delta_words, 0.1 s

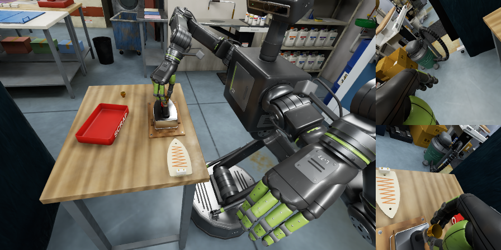R -63 393 618, 0 100 1, -59 0 -81, 18, tips 15 30 124, 24 62 125, 6 63 125, -10 43 56, -22 42 51. L 164 308 154, -1 100 0, 89 1 45, 96, tips 15 12 123, 21 -106 124, 4 -106 125, -13 -107 122, -28 -104 102. Base. Camera 1406, 4 65 76, 100 -6 0

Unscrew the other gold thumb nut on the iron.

R right 0 tipnear 1 ccw 7 close 15t502516495i498491497m500491497r500499500l501500500 L right 0 B500500500
